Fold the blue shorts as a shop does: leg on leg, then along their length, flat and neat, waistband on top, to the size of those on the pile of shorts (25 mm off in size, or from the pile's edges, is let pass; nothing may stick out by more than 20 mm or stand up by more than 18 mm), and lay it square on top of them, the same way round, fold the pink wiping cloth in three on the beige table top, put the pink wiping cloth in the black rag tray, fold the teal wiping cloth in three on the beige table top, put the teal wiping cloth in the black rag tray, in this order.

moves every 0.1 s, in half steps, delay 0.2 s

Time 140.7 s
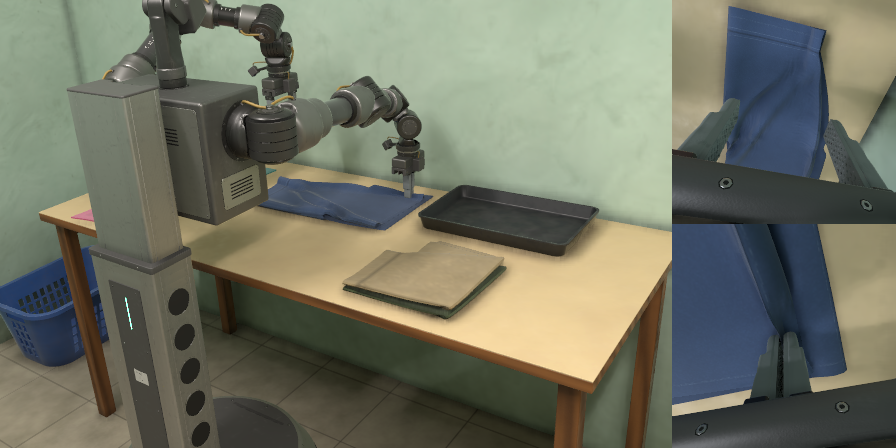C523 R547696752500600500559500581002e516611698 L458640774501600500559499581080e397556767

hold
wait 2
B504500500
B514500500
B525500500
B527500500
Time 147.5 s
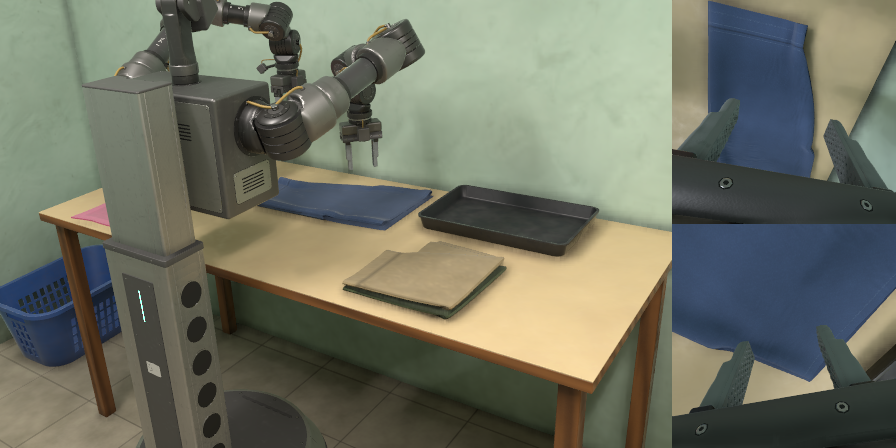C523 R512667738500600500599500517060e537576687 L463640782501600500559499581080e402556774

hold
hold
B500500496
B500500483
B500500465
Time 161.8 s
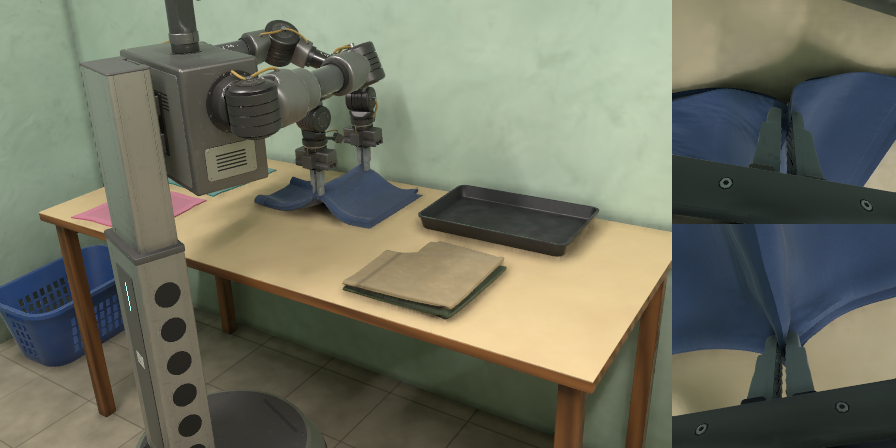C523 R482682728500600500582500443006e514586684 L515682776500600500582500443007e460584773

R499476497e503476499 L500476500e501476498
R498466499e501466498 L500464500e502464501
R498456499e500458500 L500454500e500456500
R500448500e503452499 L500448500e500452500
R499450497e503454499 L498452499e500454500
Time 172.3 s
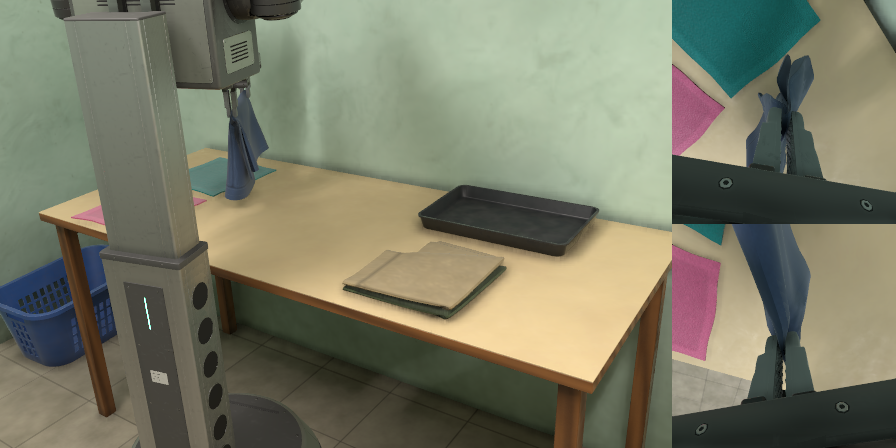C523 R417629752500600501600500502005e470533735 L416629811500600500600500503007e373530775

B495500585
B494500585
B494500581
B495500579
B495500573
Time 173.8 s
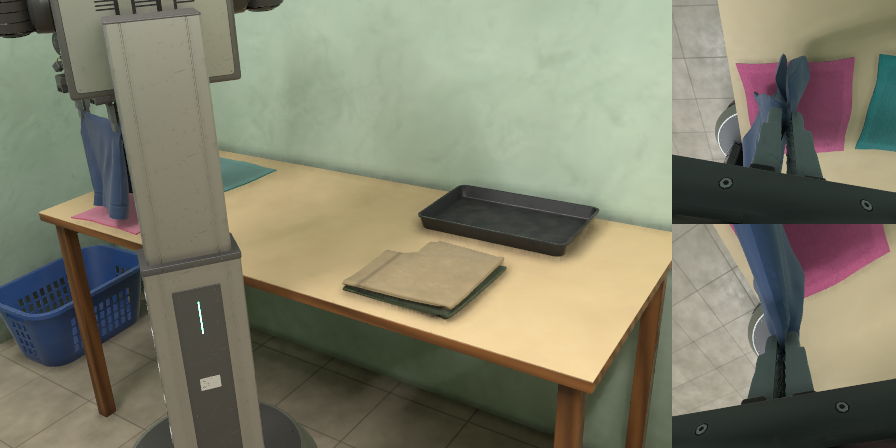C523 R348629730500600500577500564005e399533751 L309629775500600500576500565007e299530721

B491500500
B478500499
B464500500
L505490487 B452500501
B443500502
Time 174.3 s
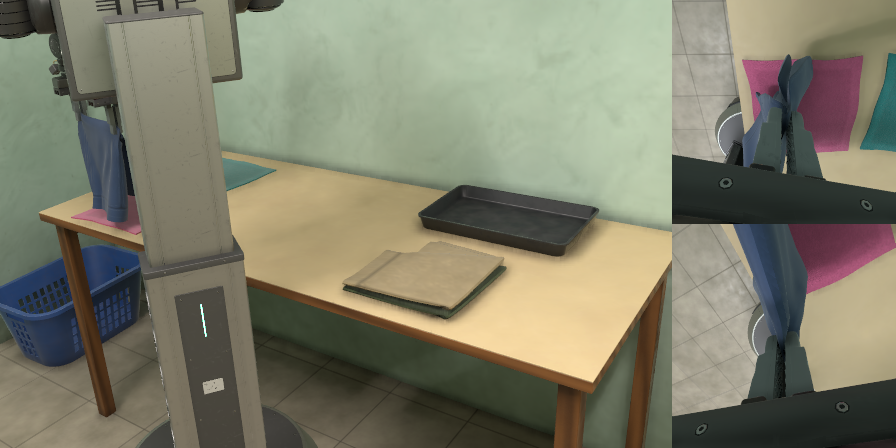C523 R350629725500600499576501565005e402533743 L311631770500600499576500565007e302531713

B437500502
B435500501
B437500500
B444500500
B453500500
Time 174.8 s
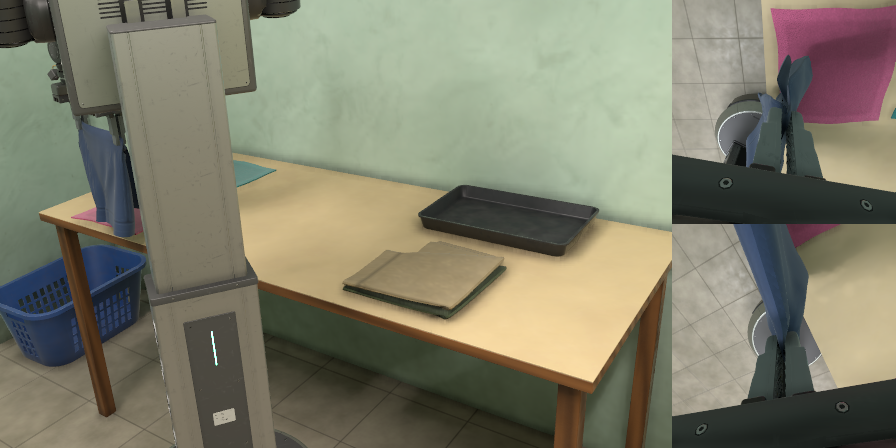C523 R362628690499600501576500565005e412533713 L323628736500600501576500565007e312530682

B465500500
B479500500
B492500499
B499500494
B500500486
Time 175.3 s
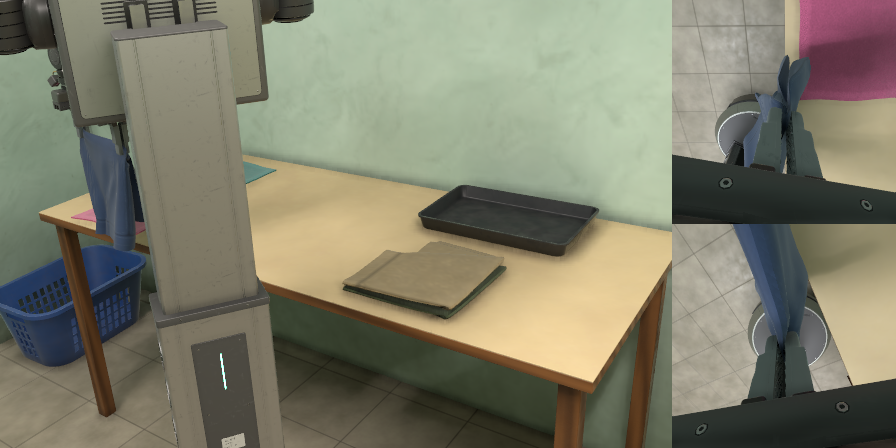C523 R367628676499600501576500565005e418533698 L328628721500600501576500566007e318531667

B499500477
L506498502 B498500469
R507496494 B497500462
B497500455
B497500449
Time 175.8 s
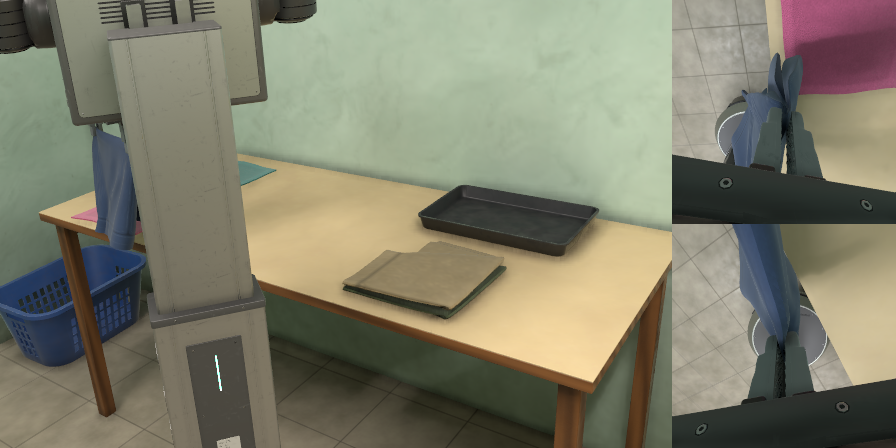C523 R375629681500600500581500558005e428533697 L340629730500600500581500559007e326531676

B497500442
R501500503 L500502504500502500500 B496500436
B495500431
B495500426
B495500423
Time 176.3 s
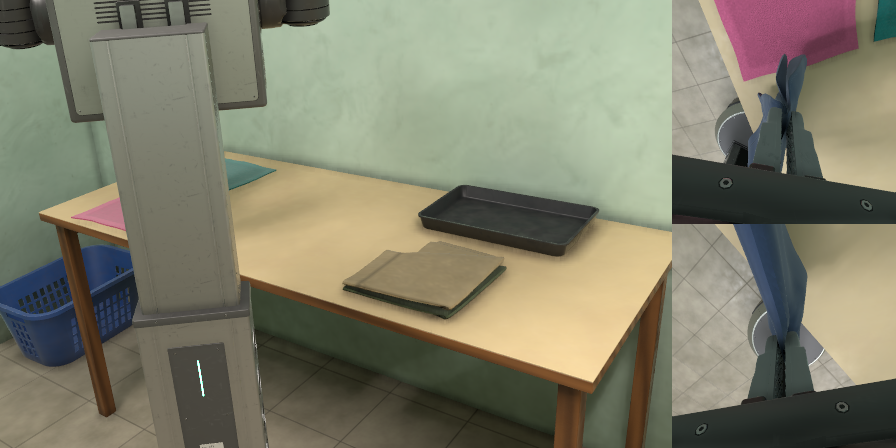C523 R397629688500600500592500540005e452533692 L373630742500600500592500540007e347531692

R503498497 L503496499 B495500419
B495500417
B495500414
B494500414
B494500412
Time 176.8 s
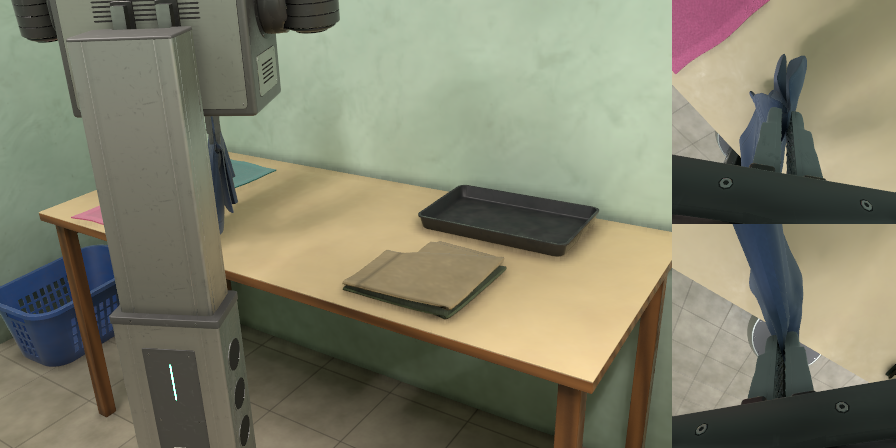C523 R428629688500600501599500511005e482533677 L421629748500600500599500511007e382531707

R500496494500502500500 B494500414
B495500414
B495500416
B495500419
B494500422
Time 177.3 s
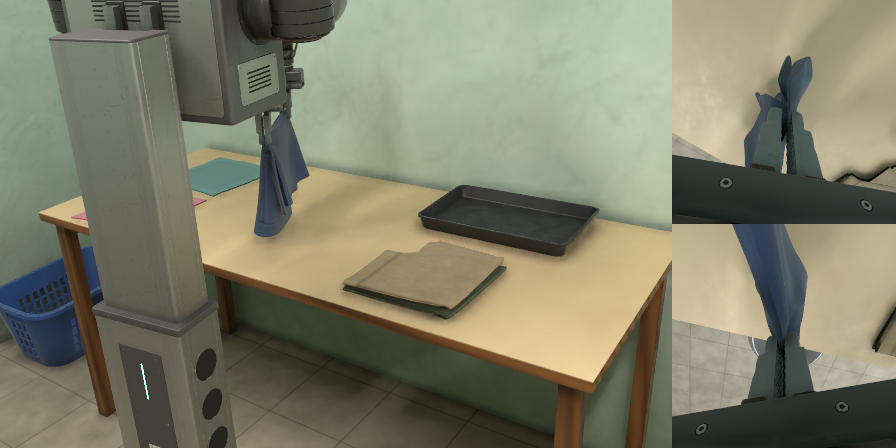C523 R460628679500600501598500480005e508533652 L472629737500600500598500480007e422531711

B495500428
R497498497 B495500432
B496500438
B496500443
R497500501 B497500450
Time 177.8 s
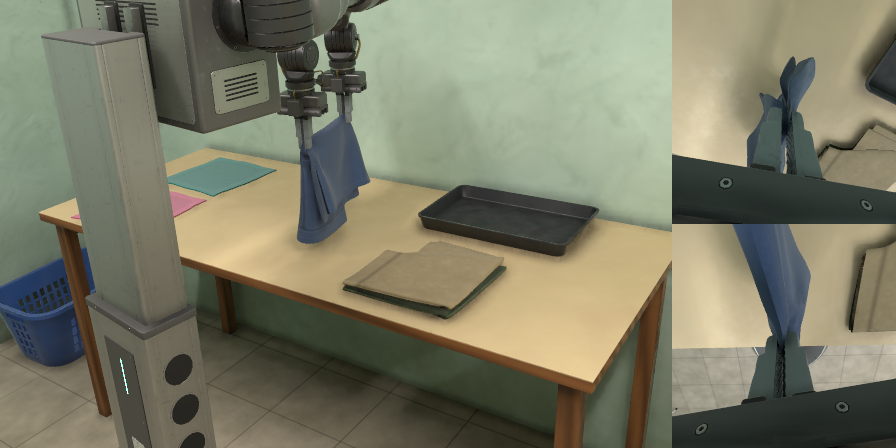C523 R483629664500600501589500455005e522533625 L509629717500600500590500455007e455531705

L497500503 B497500456
B498500464
B498500473
L497498501500500500500 B498500480
R497498501 B499500488
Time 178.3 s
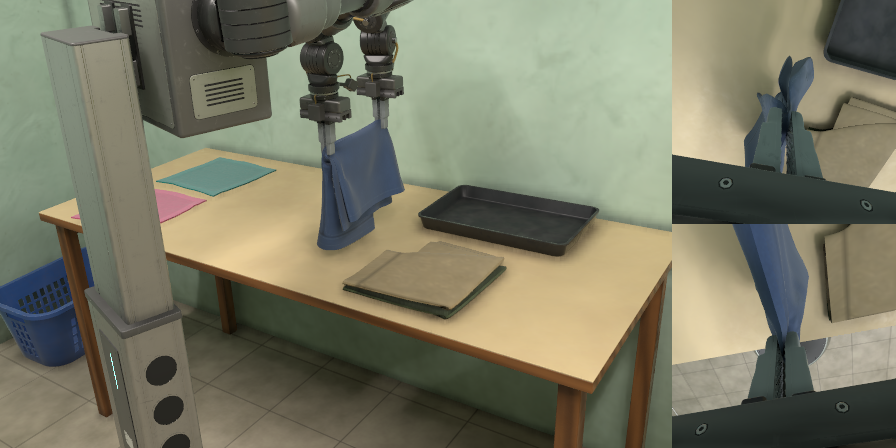C523 R494629653500600501582500442005e527533609 L528629702500600500582500443007e472531698

L497498503
hold
hold
hold
hold
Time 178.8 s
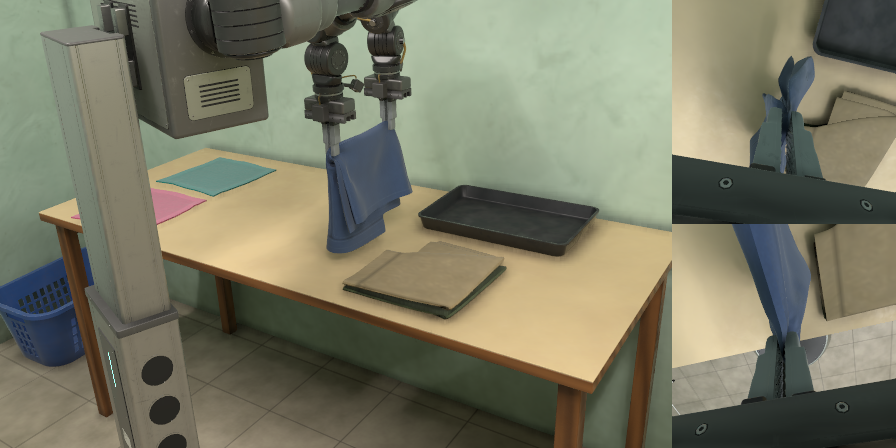C523 R495629651500600501580500440005e527533606 L530629700500600500581500441007e475531697

hold
hold
hold
hold
hold
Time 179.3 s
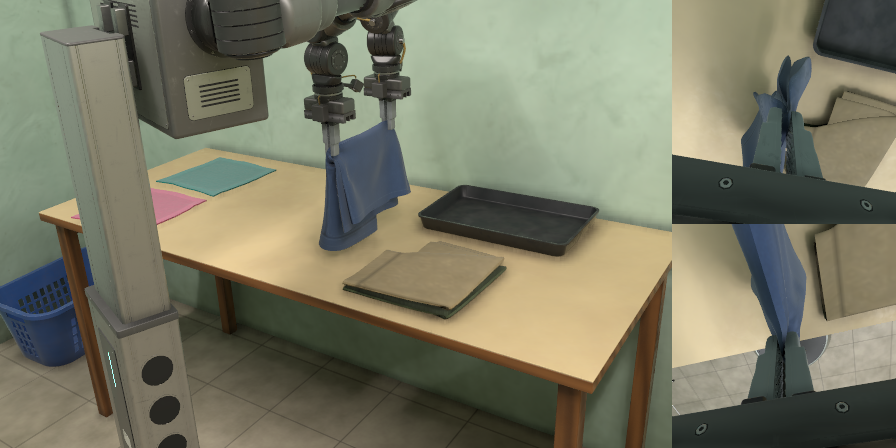C523 R495629651500600501580500440005e527533606 L530629700500600500581500441007e475531697

hold
hold
hold
hold
hold
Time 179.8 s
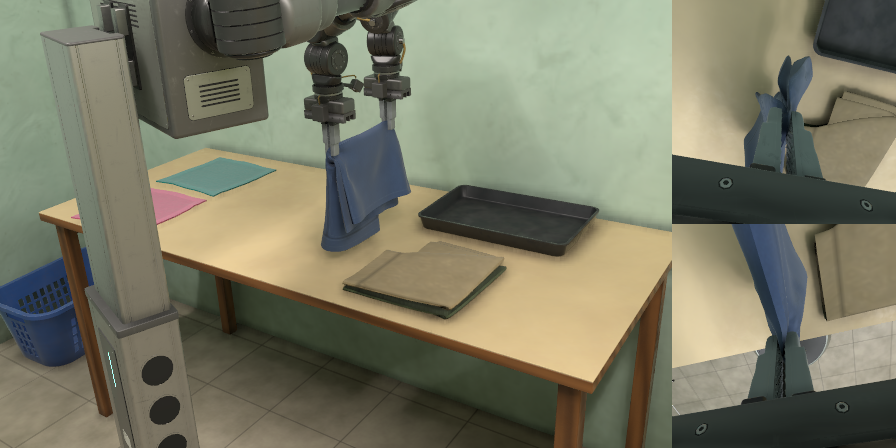C523 R495629651500600501580500440005e527533606 L530629700500600500581500441007e475531697

hold
hold
hold
hold
hold
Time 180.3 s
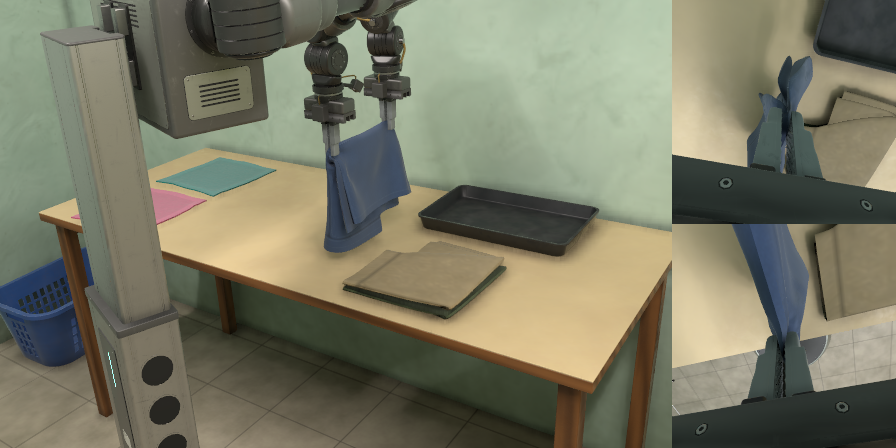C523 R495629651500600501580500440005e527533606 L530629700500600500581500441007e475531697

hold
hold
hold
hold
hold
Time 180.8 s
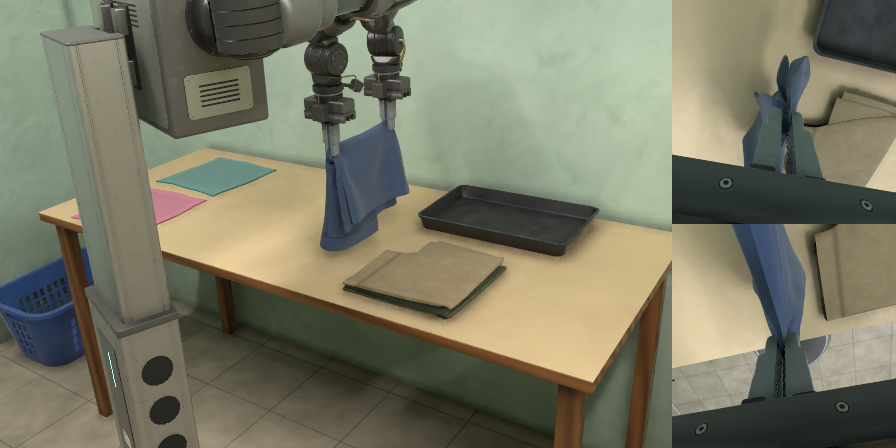C523 R495629651500600501580500440005e527533606 L530629700500600500581500441007e475531697

hold
hold
hold
hold
hold
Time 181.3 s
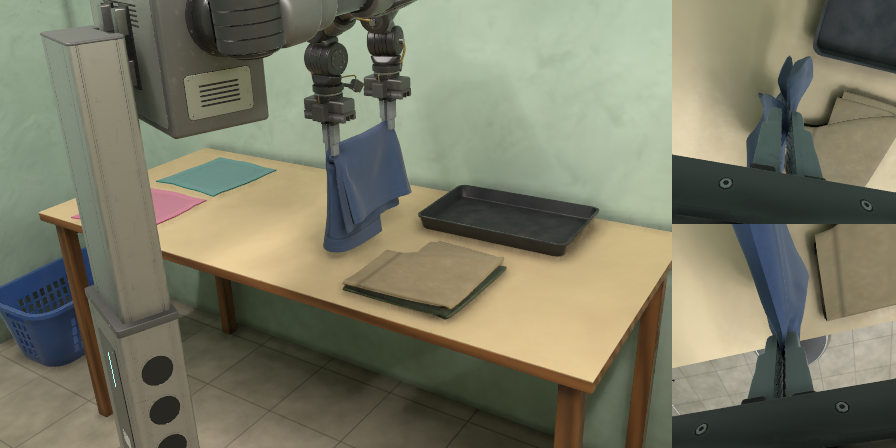C523 R495629651500600501580500440005e527533606 L530629700500600500581500441007e475531697

hold
hold
hold
hold
hold
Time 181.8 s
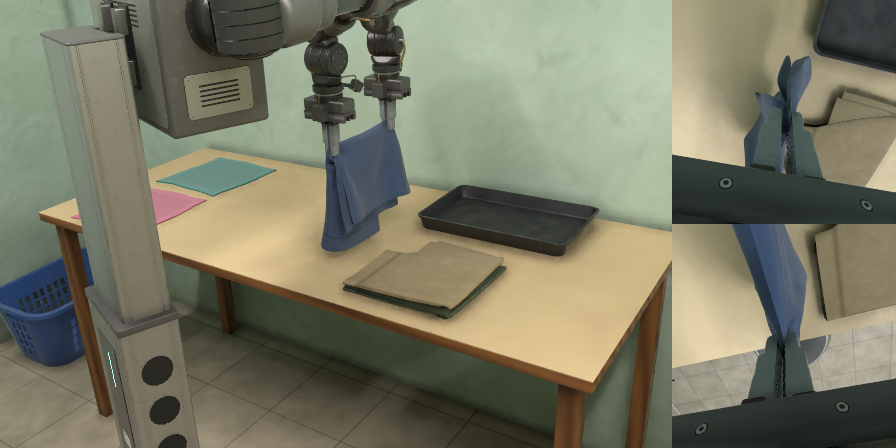C523 R495629651500600501580500440005e527533606 L530629700500600500581500441007e475531697

hold
hold
hold
hold
Re501502498 Le498500504
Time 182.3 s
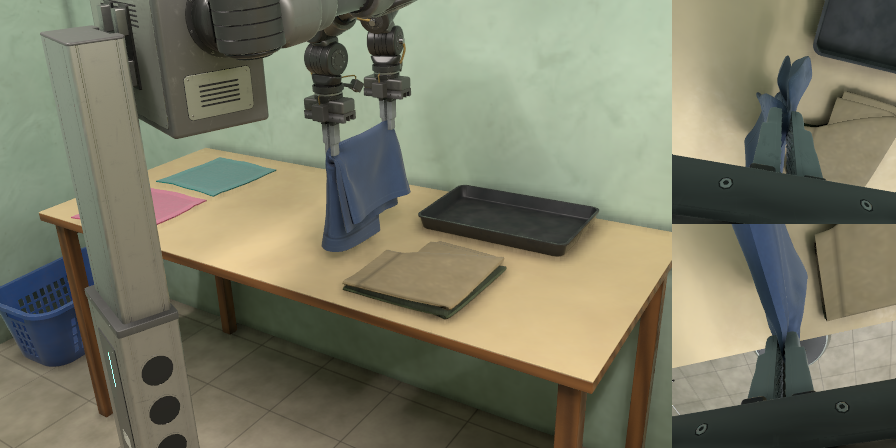C523 R495629651500600501580500440005e527533606 L530629700500600500581500441007e475531697

Re501504498 Le497504503
hold
R500496500e502506496 L500494500e497506503
Re503508497 Le495506502
Re502512494 Le497510501
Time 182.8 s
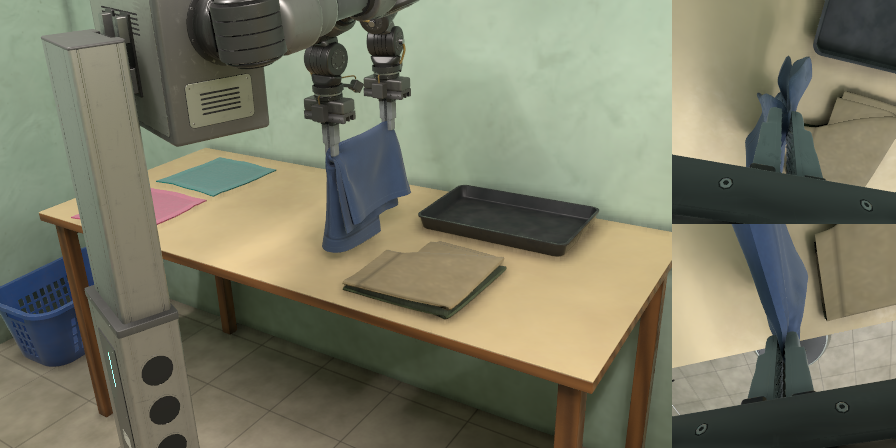C523 R495628651500600501580500440005e527534606 L530629700500600500581500441007e474531697

Re502508496 Le496508500
Re502510496 Le496512500
Re500510496 Le496512500
Re500510494 Le494510500
Re500512494 Le494514498
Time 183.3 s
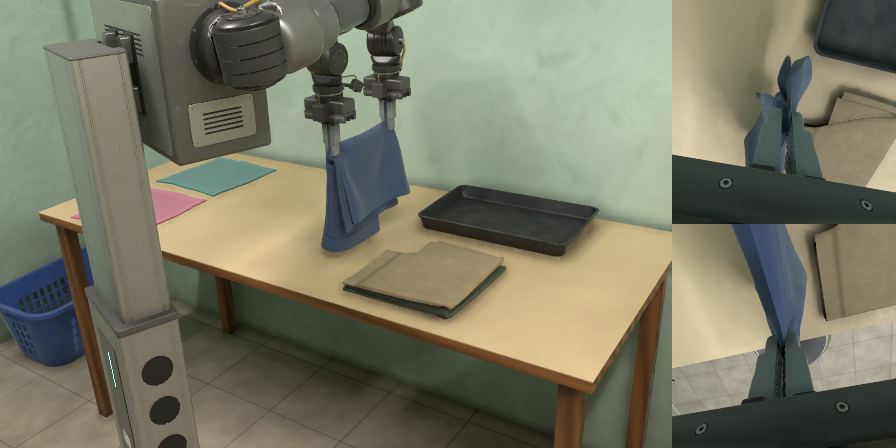C523 R495628651500600501580500440005e528537605 L530629700500600500581500441007e473534698

Re500514494 Le494516498
Re499512493 Le495514496
Re499512493 Le495514496
Re499514493 Le495516496
Re499514493 L500498500e495516496
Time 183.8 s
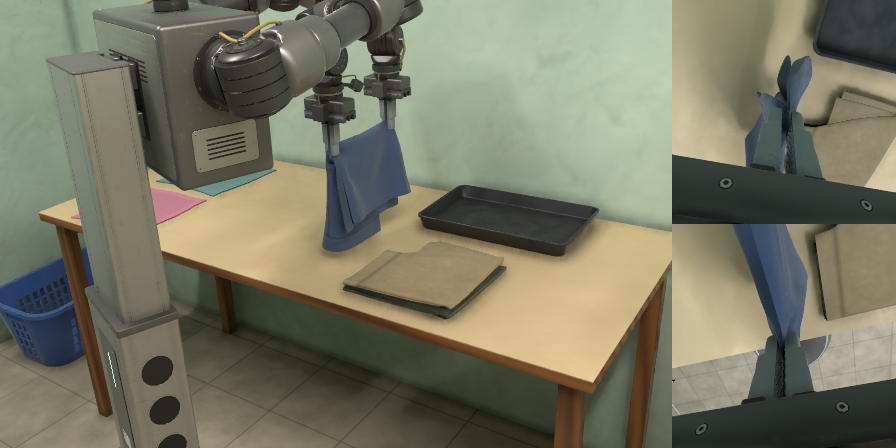C523 R495628651500600501580500440005e528540603 L530629700500600500581500441007e471538697

Re497514492 Le496516494
Re497512492 Le495516491
Re495514491 Le495516491
Re495514491 Le496518490
Re495516491 Le496518490
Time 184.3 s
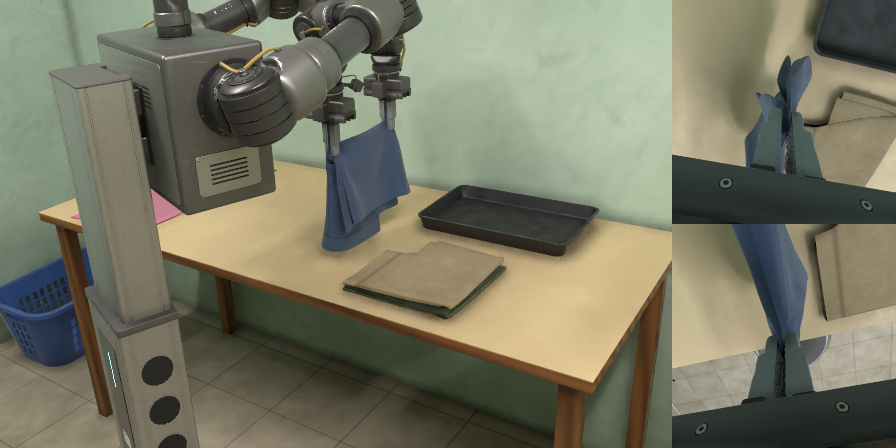C523 R495628651500600501580500440005e527544601 L530629700500600500581500441007e470542696

Re494512493 Le497516490
Re496510494 L500500500e499514493
R500500500e495508496 Le499510493
Re497508497 Le498508495
hold
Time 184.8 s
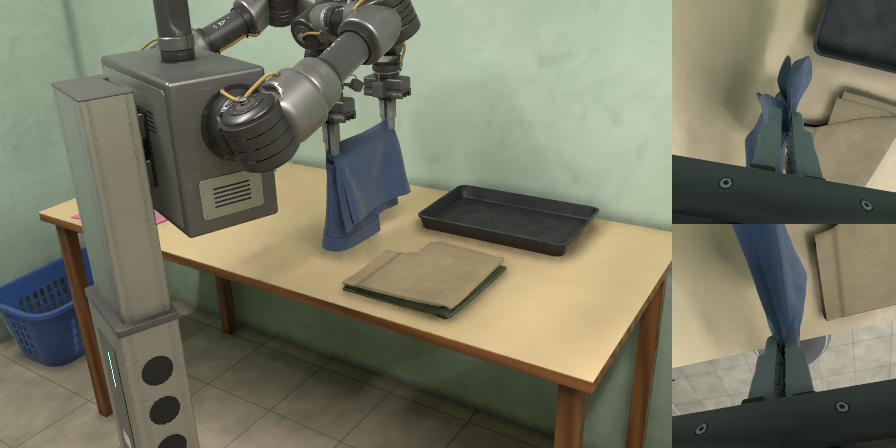C523 R495628651500600501580500440005e526547600 L530629700500600500581500441007e469546694

Re499504497 L500500500e499504497
hold
hold
hold
L498500499
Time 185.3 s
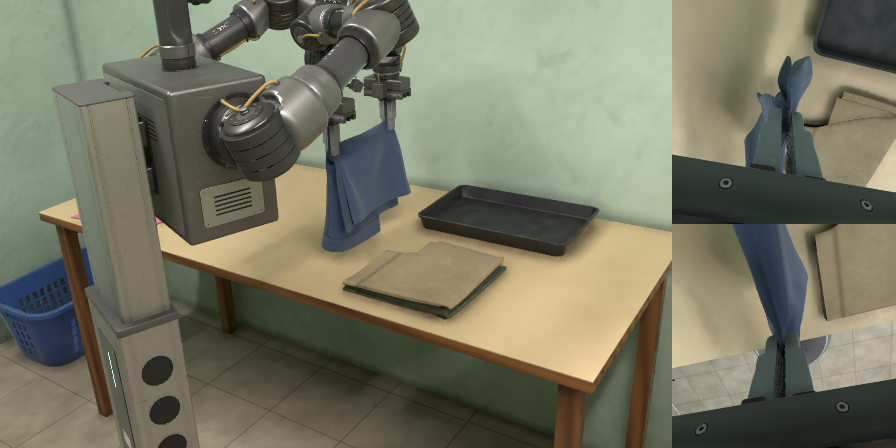C523 R495628651500600501580500440005e525548599 L530629700500600500581500441007e469547693

hold
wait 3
R496500494 L497498497
R493500491e498488495 L494498493500500500509
R492498488e497482492 L492498488
R489498485500500500508e497482492 L491500485500500500507
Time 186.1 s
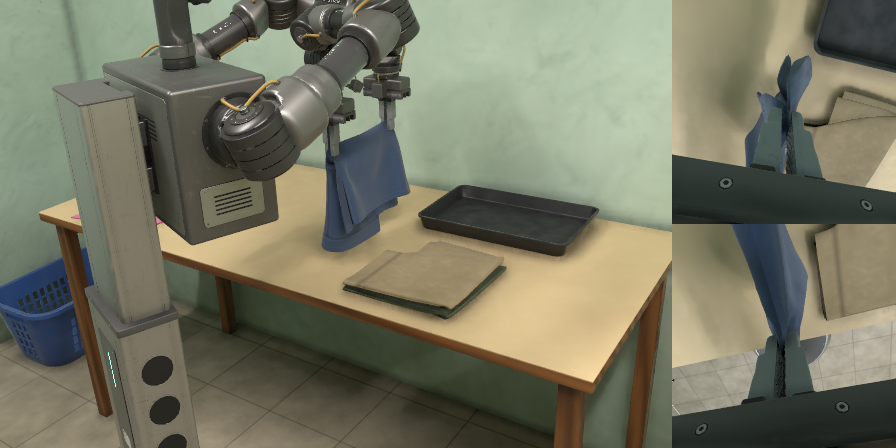C523 R495629651500600501580500440005e525547599 L530629699500600500581500441007e468547694

R488498482e499484491 L490500483
R488500482e499484491 L488500482500500500505
R487500479499500502506e499484491 L487498479
R486500477499500502490e502486490 L487498479500500500504
R486500475 L488500478
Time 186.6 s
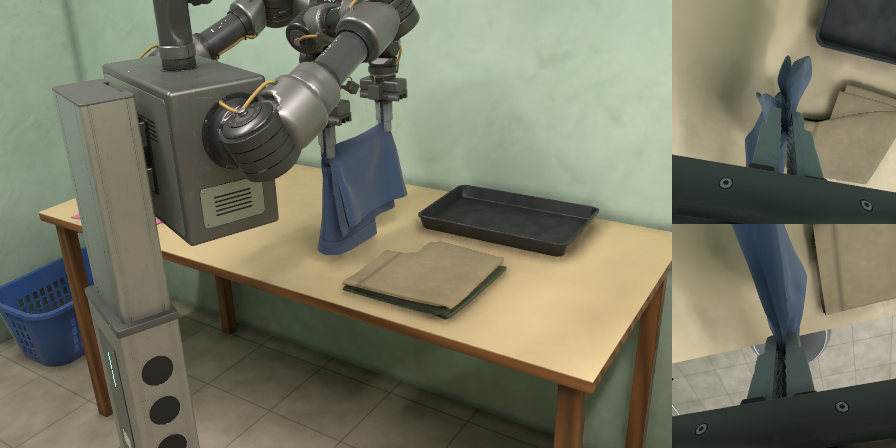C523 R492629646500600501580500440006e525543597 L527629694500600500581500441007e466546696

R488500476 L488500476502500501490
R488500476 L491500475
R490502477 L491500475
R490502477 L492500477499502502500
R492502477 L493500480
